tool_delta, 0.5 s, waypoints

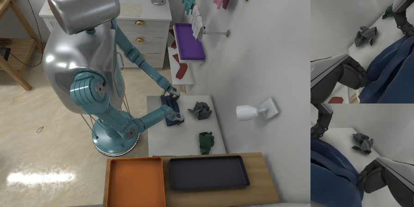R 236 1065 484, 0 100 0, 100 0 6, 0, tips 16 41 122, 20 53 124, 4 58 124. L 224 1063 675, 1 100 0, -100 1 -6, 6, tips 15 -36 125, 21 -57 126, 4 -56 126. Base. Camera 1079, 7 86 51, 100 -8 0

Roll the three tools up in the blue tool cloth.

R500498502500500500500t500503500i500497499m500497500 L499503503500500500494t500492500i500511499m500507499 B500500500
